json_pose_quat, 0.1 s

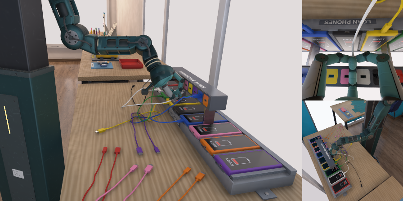R 182 -505 108, 35 -65 -68, 93 12 36, 9, tips 0 -14 138, 14 8 138, 8 -5 128. Base. Camera -693 -624 412, 90 25 -36, 28 -96 4
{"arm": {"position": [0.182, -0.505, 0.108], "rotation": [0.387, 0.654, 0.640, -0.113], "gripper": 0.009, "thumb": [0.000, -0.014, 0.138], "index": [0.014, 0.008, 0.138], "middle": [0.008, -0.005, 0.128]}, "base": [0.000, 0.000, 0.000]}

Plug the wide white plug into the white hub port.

{"arm": {"position": [0.179, -0.501, 0.105], "rotation": [0.386, 0.655, 0.640, -0.113], "gripper": 0.000, "thumb": [0.001, 0.009, 0.116], "index": [-0.011, -0.015, 0.104], "middle": [0.002, 0.001, 0.139]}}
